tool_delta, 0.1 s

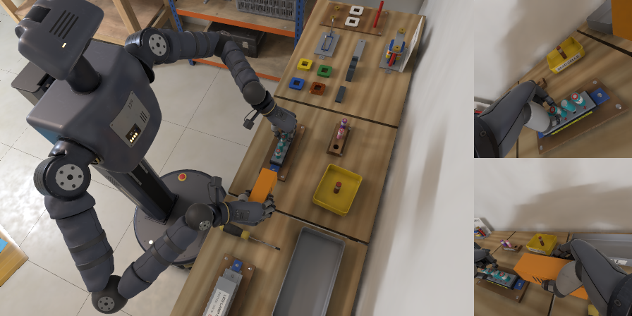R -36 919 370, 30 67 68, 92 0 -40, 41, tips 15 15 124, 21 71 125, 5 71 126, -12 71 122, -27 89 109. L 51 998 618, 1 100 1, -92 0 40, 5, tips 16 -31 124, 16 -58 125, 7 -45 62, -10 -44 55, -22 -42 51. Base. Camera 1080, -10 87 48, 99 12 0

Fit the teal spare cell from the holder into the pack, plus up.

R500500500500500500485t503550480i499474491m500488497r500492498l500502499 L500500507500500500495t502483495i503516494m500500500r500500500l500500500 B500500500
